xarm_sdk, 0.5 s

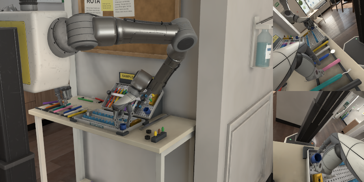R 396 -148 32, 0 0 -100, -87 50 0, 20, tips 14 25 134, 17 75 135, 7 49 68, -12 47 60. L 438 320 46, 0 -7 -100, 0 100 -7, 7, tips 16 -33 134, 17 -67 136, 7 -47 80, -11 -43 71. Camera -645 -1021 545, 77 59 -25, 60 -80 -1
right.set_servo_cartesian([395.9, -148.0, 32.3, 179.8, -0.1, -119.7])
right.set_gripper_position(167)
right.move_thumb(14.5, 25.3, 133.7)
right.move_index(16.5, 75.0, 135.3)
right.move_middle(6.7, 48.7, 67.7)
right.move_ring(-11.6, 47.0, 60.1)
left.set_servo_cartesian([438.0, 319.8, 46.3, -175.8, -0.1, 180.0])
left.set_gripper_position(61)
left.move_thumb(15.7, -33.4, 134.1)
left.move_index(16.5, -66.9, 135.6)
left.move_middle(6.7, -47.1, 80.0)
left.move_ring(-10.9, -43.5, 71.1)

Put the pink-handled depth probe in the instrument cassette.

right.set_servo_cartesian([396.7, -148.1, 50.8, 179.8, -0.1, -119.7])
right.set_gripper_position(176)
right.move_thumb(14.8, 24.3, 133.7)
right.move_index(16.5, 76.8, 135.3)
right.move_middle(6.6, 47.6, 78.2)
right.move_ring(-11.3, 43.5, 70.3)
left.set_servo_cartesian([438.1, 319.8, 46.2, -175.8, -0.1, 180.0])
left.set_gripper_position(60)
left.move_thumb(16.2, -33.6, 134.2)
left.move_index(16.4, -66.7, 135.5)
left.move_middle(6.6, -47.2, 80.1)
left.move_ring(-11.0, -43.2, 70.5)
